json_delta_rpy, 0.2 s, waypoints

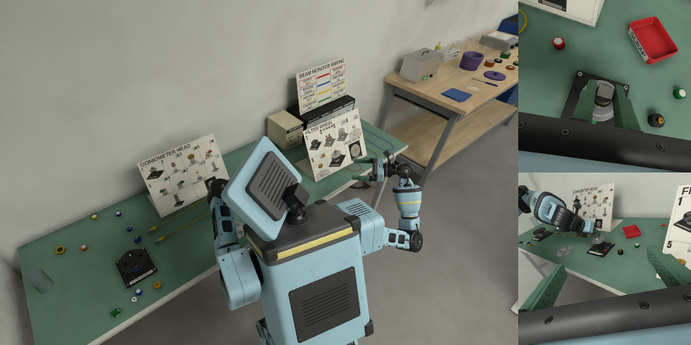R 360 -439 269, 60 78 -19, 79 -61 -1, 110. L 582 -46 107, 67 24 -70, 33 -94 0, 23. Base. Camera -467 369 1236, 68 -27 -68, -37 -93 -1

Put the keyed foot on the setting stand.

{"right": {"position": {"x": 0.0, "y": 0.0, "z": 0.1}}, "left": {"position": {"x": 0.0, "y": 0.0, "z": -2.0}, "grip": 0.11}, "base": {"forward": 0.5, "left": 0.2, "turn_left": 0.0}}
